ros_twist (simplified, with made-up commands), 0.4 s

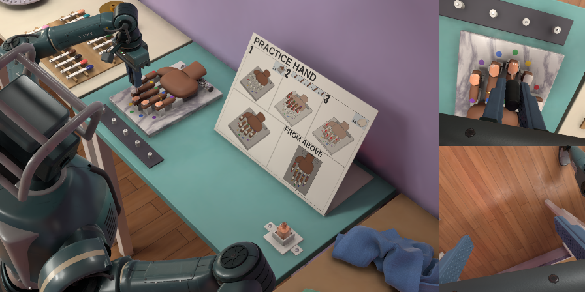R 58 -589 950, 0 0 -100, 0 100 0, 110. L 353 456 904, -1 1 -100, -26 96 1, 18. Base. Camera 32 -912 2045, 27 65 -72, 91 -41 -3

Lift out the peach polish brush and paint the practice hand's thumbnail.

right_twist: {linear: {x: 0.000, y: 0.000, z: 0.000}, angular: {x: 0.00, y: 0.00, z: 0.00}}
right_gripper: {position: 0.110}
left_twist: {linear: {x: 0.005, y: -0.017, z: 0.003}, angular: {x: 0.00, y: 0.00, z: 0.00}}
left_gripper: {position: 0.008}
cmd_vel: {linear: {x: 0.000, y: 0.000}, angular: {z: 0.000}}
